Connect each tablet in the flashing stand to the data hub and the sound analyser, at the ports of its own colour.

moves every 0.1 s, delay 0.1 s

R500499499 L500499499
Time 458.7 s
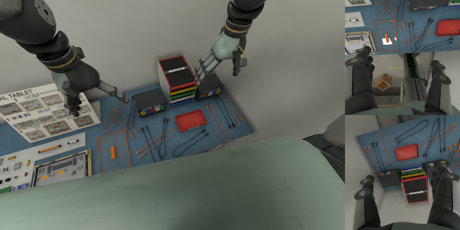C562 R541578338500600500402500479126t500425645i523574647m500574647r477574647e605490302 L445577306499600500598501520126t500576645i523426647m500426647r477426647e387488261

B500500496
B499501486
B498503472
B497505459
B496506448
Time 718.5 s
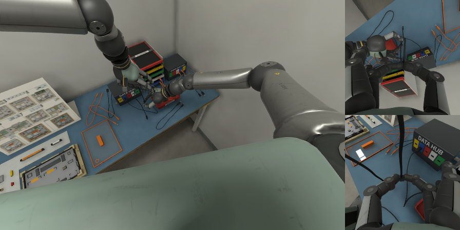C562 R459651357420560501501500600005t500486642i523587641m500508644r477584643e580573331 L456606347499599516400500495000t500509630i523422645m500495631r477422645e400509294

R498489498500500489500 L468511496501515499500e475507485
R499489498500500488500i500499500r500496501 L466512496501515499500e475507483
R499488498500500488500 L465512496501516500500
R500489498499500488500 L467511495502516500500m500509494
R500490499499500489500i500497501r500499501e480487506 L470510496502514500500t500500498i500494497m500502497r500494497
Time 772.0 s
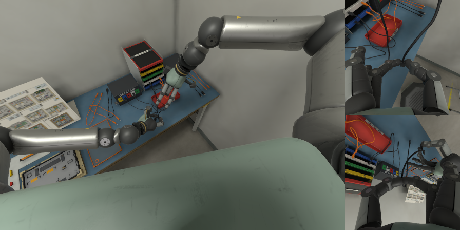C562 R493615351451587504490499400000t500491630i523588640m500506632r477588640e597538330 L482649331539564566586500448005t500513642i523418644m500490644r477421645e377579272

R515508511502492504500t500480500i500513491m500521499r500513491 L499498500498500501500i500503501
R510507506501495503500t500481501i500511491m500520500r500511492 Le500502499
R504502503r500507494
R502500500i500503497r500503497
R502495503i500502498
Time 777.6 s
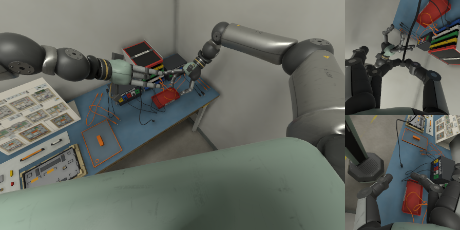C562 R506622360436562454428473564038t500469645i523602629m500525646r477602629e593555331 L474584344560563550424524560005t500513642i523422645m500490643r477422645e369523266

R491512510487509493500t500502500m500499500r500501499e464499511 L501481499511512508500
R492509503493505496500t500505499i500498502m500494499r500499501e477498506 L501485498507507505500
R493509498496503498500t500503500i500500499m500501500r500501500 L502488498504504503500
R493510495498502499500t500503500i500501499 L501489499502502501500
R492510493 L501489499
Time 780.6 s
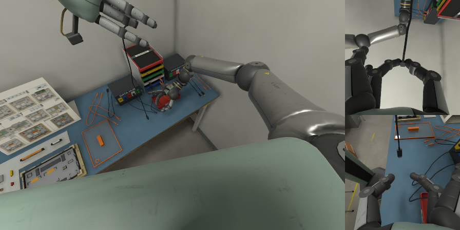C562 R482652351435557450438500579033t500473645i523603629m500524646r477603629e571575333 L474538344562562548439500579005t500513642i523422645m500490643r477422645e373504258

hold
hold
hold
hold
hold
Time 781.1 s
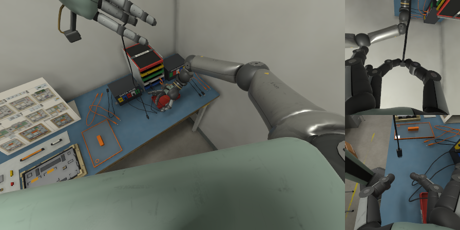C562 R482652351436557450438500579033t500473645i523603629m500524646r477603629e571575333 L474537344562562548439500579005t500513642i523422645m500490643r477422645e373504258

hold
hold
hold
Lt500468481m500547457
hold
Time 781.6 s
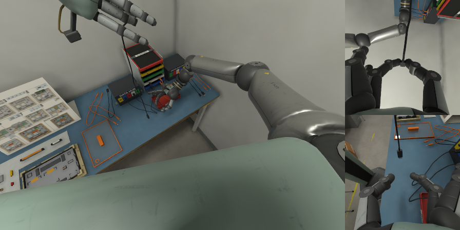C562 R482652351435557450438500579033t500473645i523603629m500524646r477603629e571575333 L474537344562562548439500579005t500513642i523422645m500490643r477422645e373504258

hold
hold
hold
hold
hold
R493501495500496500500
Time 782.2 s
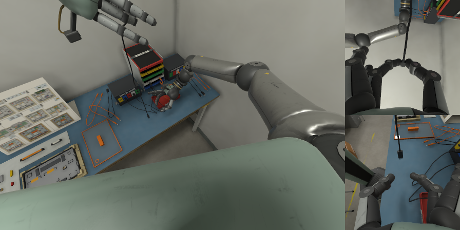C562 R482652351435557450438500579033t500473645i523603629m500524646r477603629e571575333 L474537344562562548439500579005t500514643i523422645m500491643r477422645e373504258

R485502491500492500500
R480502487500491500500
R478502484500492500500
R479501481500495500500
R482499480501498500500
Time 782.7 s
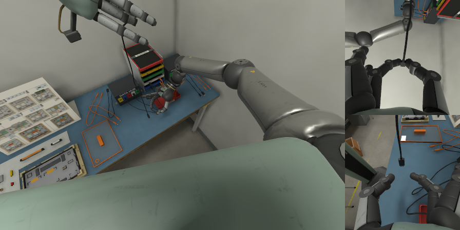C562 R474654346442557442429500571033t500473645i523603629m500524646r477603629e558574334 L474537344562562548439500579005t500514643i523422645m500491643r477422645e374504258

R486499483501499500500
R491499487
R495499492
hold
hold
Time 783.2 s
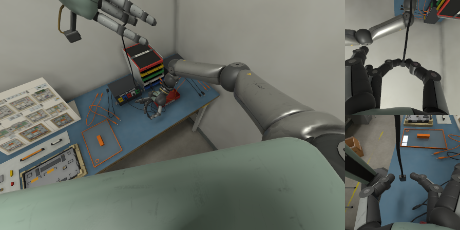C562 R467654339443558441428500569033t500473645i523603629m500524646r477603629e556576333 L474537344562562548439500579005t500514643i523422645m500491643r477422645e373504258

hold
hold
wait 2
R502499498
hold
hold
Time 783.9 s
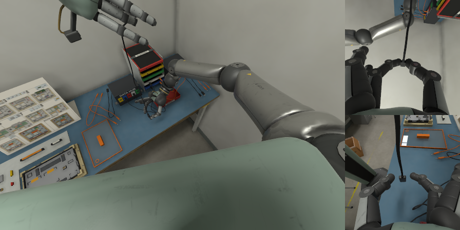C562 R467654339443558441428500569033t500473645i523603629m500524646r477603629e557576333 L474537344562562548439500579005t500514643i523422645m500491643r477422645e374504258

hold
R501500499t500504500m500497500
R500502500t500505499i500499501m500493499r500499501
Rt500518494i500495504m500474490r500497503
R501500499t500502500i500499500m500499500r500499500
Rt500502501i500501499m500502502r500500499
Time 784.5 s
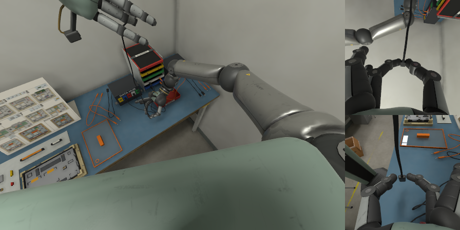C562 R467655339443557441428500569012t500482643i523601631m500512643r477602630e556576333 L474537344562562548439500579005t500514643i523422645m500491643r477422645e374504258

Rt500507499i500501499m500491498r500500499
Rt500523489i500498502m500465481r500496503
Rt500536477i500494505m500450460r500496503
Rt500536476i500494505m500453460r500495504
Ri500494505r500494505
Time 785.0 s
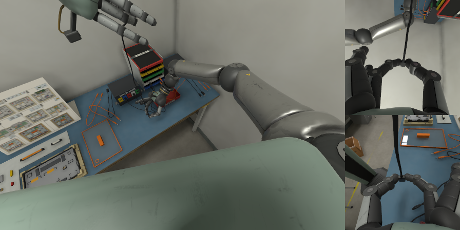C562 R467655339443558441428500569009t500484643i523598632m500511644r477598632e556576333 L474537344562562548439500579005t500514643i523422645m500491643r477422645e373504258

Rt500535478i500494505r500494504
Rt500534478i500493505m500453460r500493504
Ri500493504r500493504
Ri500493504r500495503
R501498499i500493504 L501500499
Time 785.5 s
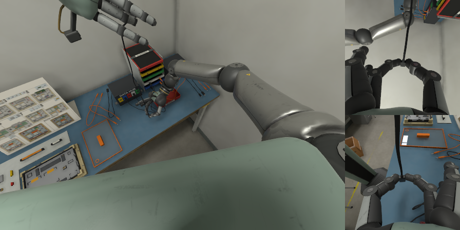C562 R467655339443558441428500569008t500485642i523589639m500511644r477589638e556576333 L474537344562562548439500579005t500514643i523422645m500491643r477422645e374504258

R503493499501500499500i500493504r500497502 L497505500
R506486500502500498500i500493504r500496502 L491512501
R508479501503500496500e513484505 L485521503
R510472501505500495500i500496502r500497502 L479528505
R512465502506500494500 L474535507
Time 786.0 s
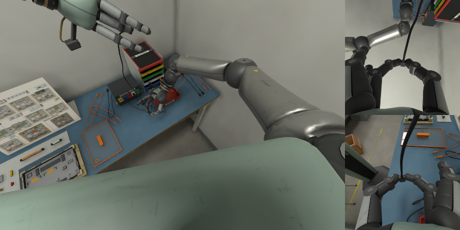C562 R469648340446562443428500569008t500485642i523580644m500511644r477584641e560573334 L469544346562562548439500579005t500514643i523422645m500491643r477422645e371508257

R515462504508499494500r500498502 L471539508500499501500e488521493
R516460508512497494500r500496502 L469542509498496501500e491518494
R518462513516494495500 L469542509496493502500e494515498
R520466520522490497500i500499500r500496502 L471540509492490504500
R522471526527486499500 L473538509488486505500
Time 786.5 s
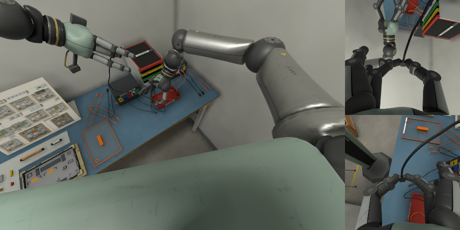C562 R478628346456579458423491564008t500485642i523578645m500511644r477580644e571558337 L452567351557566549433503574005t500514643i523422645m500491643r477422645e365519253

R521478529530483500500 L479532507486482505500
R520483531531481500500 L482527507486480506500
R520486531531479498500 L484524506486479506500
R519488531530478495500 L485523506487478506500e517487525
R516490531529477491500 L483524505489477507500e517487524
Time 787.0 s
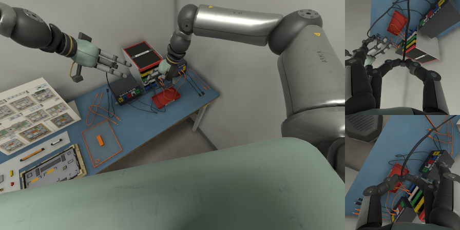C562 R488618364465594495408467520008t500485642i523577645m500511644r477578645e579542336 L439584355533582546411511544005t500514643i523422645m500491643r477422645e368517261

R512492530527477488500 L480524503492477507500e516492522
R504496527527477488500e485481501 L475525498494476507500
R495501523527477489500 L469525492496475507500
R481510514523479492500 L463521484499477505500
R468519504518481495500 L459517477502481504500
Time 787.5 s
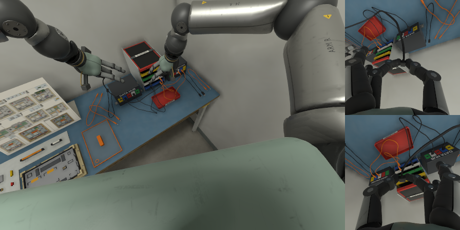C562 R490617380477592531407489466008t500485642i523577645m500511644r477578645e575531336 L424598354502590543400503500005t500514643i523422645m500491643r477422645e374514270

R459524496513485499500 L458513473505486503500e480513472
R454526490508489502500 L461508471507490502500e476517462
R455528487505492503500 L464506471507493501500e477522458
R457529488504493504500 L468506473507494500500e479528456
R463531492503494504500 L474507477506495500500e483530459
